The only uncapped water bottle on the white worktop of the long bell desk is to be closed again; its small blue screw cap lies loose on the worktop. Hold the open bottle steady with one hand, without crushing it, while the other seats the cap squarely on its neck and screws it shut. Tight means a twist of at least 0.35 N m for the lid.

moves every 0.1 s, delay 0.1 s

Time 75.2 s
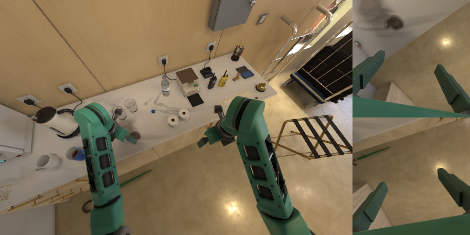C563 R533630293492600503592506540104e573603212 L432651303505600505591498458104e452613211

hold
B500500497
B500500489
B500500477
B500500464
B500500454
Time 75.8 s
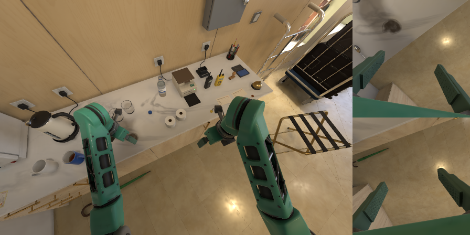C563 R533630293492600503592506540104e573603212 L432651303505600505591498458104e452613211

B500500445
B500500438
B500500430
B500500426
B500500422
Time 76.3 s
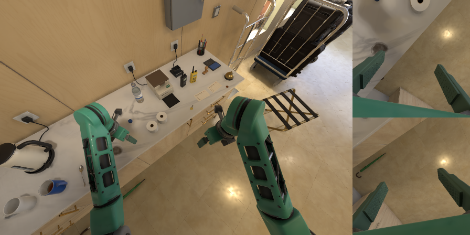C563 R533630293492600503592506539104e573603211 L432651303505600505591498458104e452613211

B500500420
B500500421
B500500424
B500500429
B500500434
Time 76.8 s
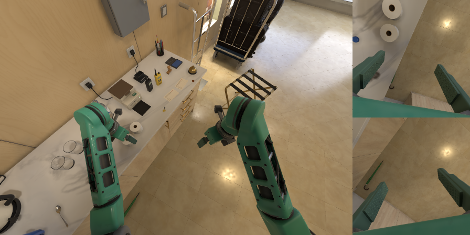C563 R533630293492600503592506540104e573603211 L432651303505600505591498458104e452613211

B500500440
B500500449
B500500460
B500500471
B500500482
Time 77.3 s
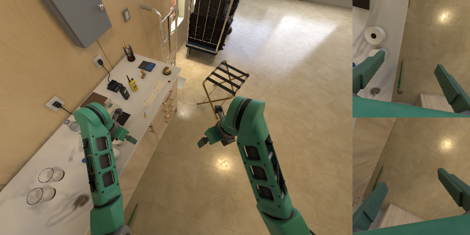C563 R533630293492600503592506540104e573603212 L432651303505600505591498458104e452613211

B500500493
hold
hold
hold
R500500502 L499500500
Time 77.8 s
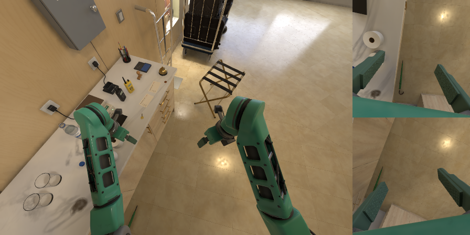C563 R533630293492600503592506540104e573603212 L432651303505600505591498458104e452613211

R501501509503501500500 L491499498500497500500
R501501519506502500500 L480498495499493500500
R501501531510503501500 L468497491499490500500
R502501541513504501500 L459496489499487500500
R503503549516505501500 L451496487498484500500
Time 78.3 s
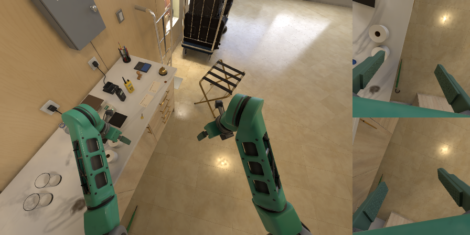C563 R534630306492598516593502536104e571609216 L420650299504600505596497471104e448612210

R504503554518505502500 L446496486498482500500
R504502557519505502500 L444495485498482500500
R504501557519506502500 L444496484498482501460
R503500557519506503500 L444495486499482501460
R504500556519505503500 L445495486499482501460
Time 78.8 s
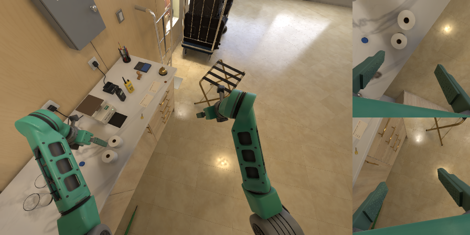C563 R536631337491586550597495525104e568618224 L388647291503600503600497507102e437608212

R504501556519505503500 L444495485499481501500
R503500556519505504500 L444495485499482501461
R504500555519505504500 L445496485499482501500
R505499555519505504500 L445495486498482501500
R504500554519504504500 L446495486499482501500
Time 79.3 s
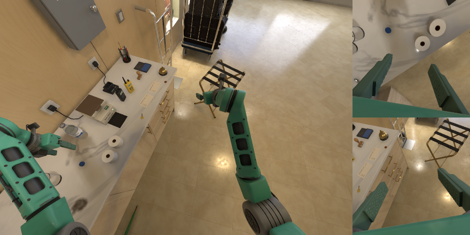C563 R537632364492567573599495516104e566622232 L362645284501600501593498536064e423601214

R504499554519504504500 L449495487499484501500
R504499551519504504500 L456497488499486501500
R504498548518503504500 L463496490499488501500
R504499541515502503500 L472497492500491501500
R503500534512502503500 L479498495500493501500
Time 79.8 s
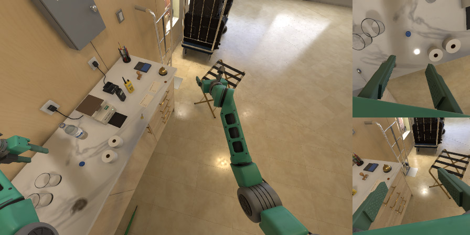C563 R539631390493541591600498509104e565624242 L340643278500600500582500558060e410591216

R502500526510502502500 L489500497
R501500519507501502500 L496500499
R501500510504501501500 L500501500500500500500
hold
hold
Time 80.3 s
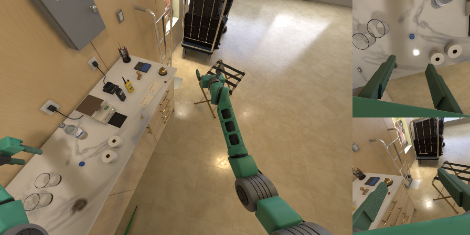C563 R540631398494531595600500506104e564623246 L337643277500600500580500561060e408589216

hold
R500500500
R500502500 L500502500
R500507500e500509500 L500507500e500508500
R500512500e500515500 L500513500e500514500
R500518500e500519500 L501517499e500519500
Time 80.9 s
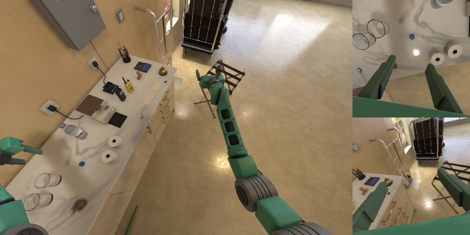C563 R540631398494531595600500506104e564624246 L337643277500600500580500561060e408590216

R500520500e500521500 L500519500e500521500
R500526500e500524499 L500525500e500524500
R501528500e500524499 L500529500e501525500
R500528500e500524499 L500527500e500525500
R500525500e500524499 L500525500e500524500
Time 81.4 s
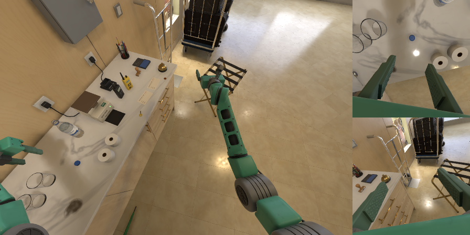C563 R540632398494531595600500506104e564625246 L337644277500600500580500561060e409591216

R500525500e500524500 L500525500e500524500
R500523500e500524500 L500524500e500523500
R500523500e500524500 L500523500e500523500
R500522500e500523500 L500522500e500523500
R500523500e500522500 L500523500e501523500
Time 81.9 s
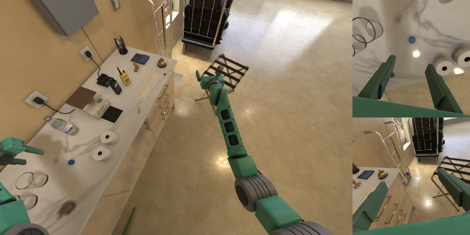C563 R540632398494531595600500506104e564625246 L337644277500600500580500561060e409591216

R500521500e500522500 L500521500e500522500
R500521500e500522500 L500521500e500522500
R500521500e500522500 L500521500e500522500
R500522500e500522500 L500523500e500522500
R500523500e500523500 L500524500e500523500
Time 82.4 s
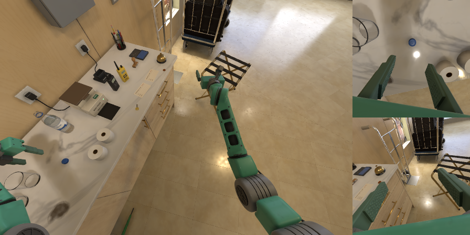C563 R540632398494531595600500506104e564625246 L337644277500600500580500561060e409591216

R500523500e500523500 L500523500e500523500
R500522500e500523500 L500521500e500523500
R500522500e500523500 L500521500e500523500
R500523500e500523500 L500523500e500523500
R500523500e500522500 L500523500e500522500
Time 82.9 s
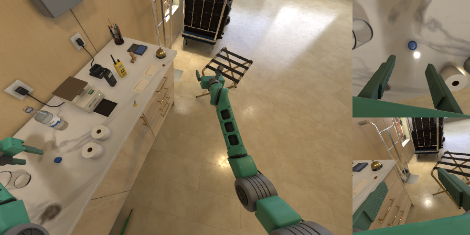C563 R540632398494531595600500506104e564625246 L337644277500600500580500561060e409591216

R500520500e500522500 L500521500e500522500
R500516500e500522500 L500516500e500521500
R500511500e500516500 L500511500e500515500
R500506500e500508500 L500506500
hold
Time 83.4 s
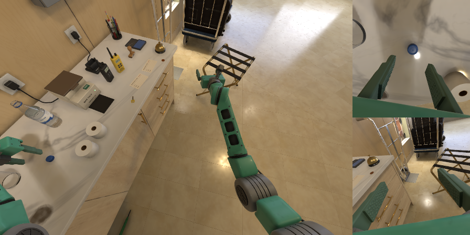C563 R540631398494531595600500506104e564624246 L337643277500600500580500561060e408589216

hold
hold
hold
L500510501500500500489
L500520502
L500530502
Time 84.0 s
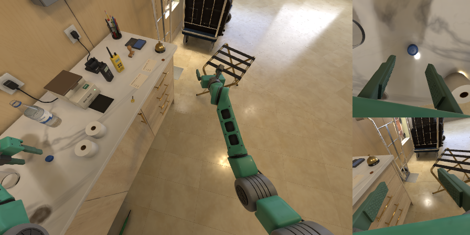C563 R540631398494531595600500506104e564624246 L337645277500600500580500561060e409590216

L499534502
L499534502
L500530502
L500522502
L500516501500500500490
